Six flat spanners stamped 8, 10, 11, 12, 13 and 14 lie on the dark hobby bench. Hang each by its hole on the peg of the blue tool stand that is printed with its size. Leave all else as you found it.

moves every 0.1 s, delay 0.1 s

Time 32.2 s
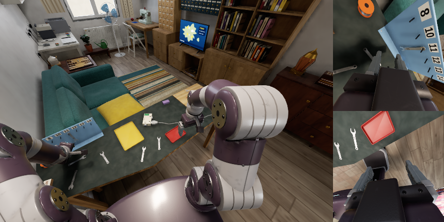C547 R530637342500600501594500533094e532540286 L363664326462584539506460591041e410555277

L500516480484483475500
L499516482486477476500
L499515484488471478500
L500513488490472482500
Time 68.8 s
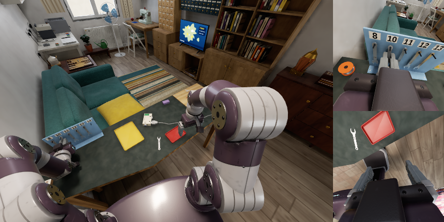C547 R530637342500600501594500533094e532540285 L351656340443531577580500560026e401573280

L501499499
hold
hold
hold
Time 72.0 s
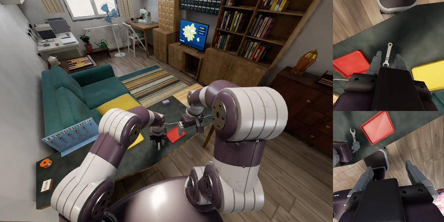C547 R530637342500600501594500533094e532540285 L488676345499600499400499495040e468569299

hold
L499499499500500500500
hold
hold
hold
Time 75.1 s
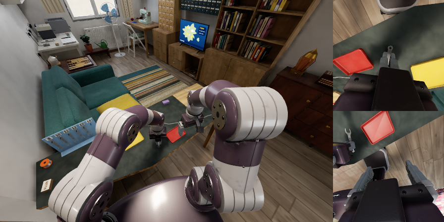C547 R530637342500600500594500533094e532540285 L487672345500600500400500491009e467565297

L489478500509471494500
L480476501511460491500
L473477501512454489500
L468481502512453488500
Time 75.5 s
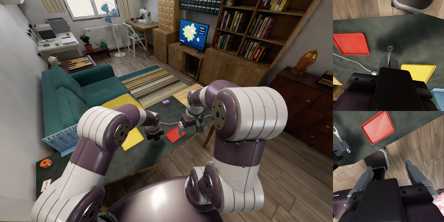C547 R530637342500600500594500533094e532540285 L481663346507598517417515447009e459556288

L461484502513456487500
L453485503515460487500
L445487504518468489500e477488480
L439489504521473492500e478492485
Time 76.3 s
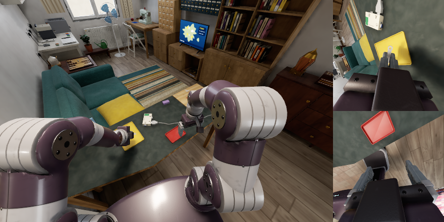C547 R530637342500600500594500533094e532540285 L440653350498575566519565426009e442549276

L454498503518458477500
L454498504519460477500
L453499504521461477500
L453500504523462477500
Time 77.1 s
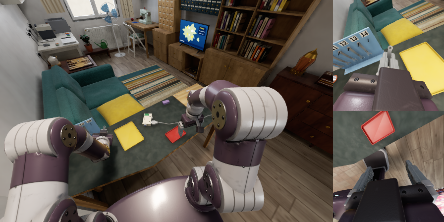C547 R530637342500600501594500533094e532540285 L401652354456542579589529534009e431563287

L469503507521482486500
L479504506513489492500
L486504505506494496500
L491504505
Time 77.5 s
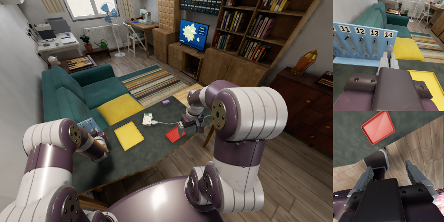C547 R530637342500600501594500533094e532540285 L388654357444531577581501558009e427570292

L495503504
L497502503
hold
hold
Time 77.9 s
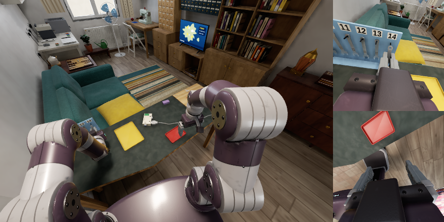C547 R530637342500600501594500533094e532540285 L386655359444531577581500559009e426572293

L500499499
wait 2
L500500500
L500501501
L499501502
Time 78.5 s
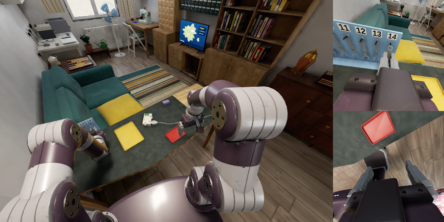C547 R530637342500600501594500533094e532540285 L386655359444531577581500559009e426572293

L497500503
L497499504
L497499504
L497499503
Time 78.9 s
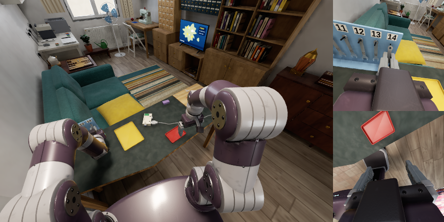C547 R530637342500600501594500533094e532540285 L385656361444531577581500559009e425573294

L497499503
L497499504
L497499504
L498500502501499500517
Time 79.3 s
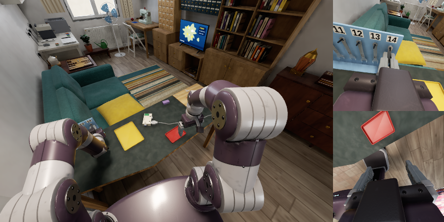C547 R530637342500600501594500533094e532540285 L383656363444531577581500559009e425573295

hold
L500500499500500500500
hold
hold
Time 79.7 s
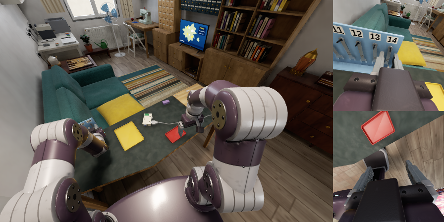C547 R530637342500600501594500533094e532540285 L383656364443530577580500559026e425574295

hold
L506498491
L514496481500500500516
L523488469
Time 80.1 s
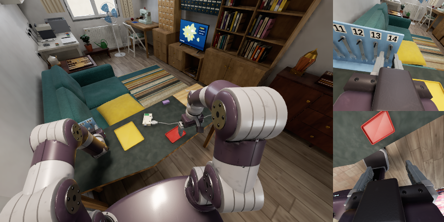C547 R530637342500600500594500533094e532540285 L386656360444531577581500559034e426572293

L529480461
L529475462
L523474468
L515479479
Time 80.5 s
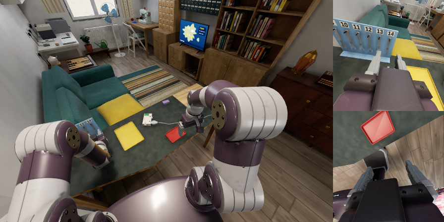C547 R530637342500600500594500533094e532540286 L397646345444531577581500559042e434562283

L508486488
L504493495
L501497498
hold
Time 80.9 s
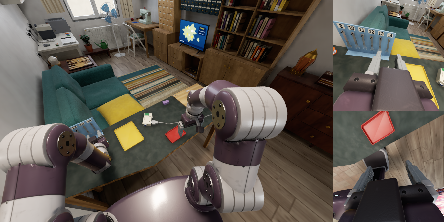C547 R530637342500600501594500533094e532540285 L399643342444531577581500559042e436558279

hold
hold
hold
hold
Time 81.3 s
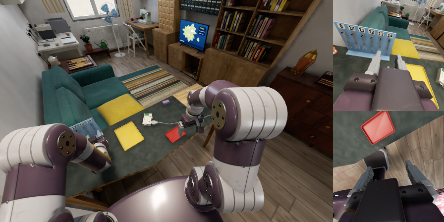C547 R530637342500600501594500533094e532540285 L399643342444531577580500559042e436558279

hold
hold
hold
hold
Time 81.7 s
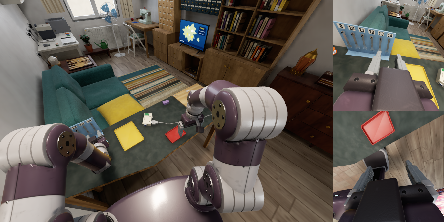C547 R530637342500600501594500533094e532540285 L399643342444530577580500559042e436558279

done
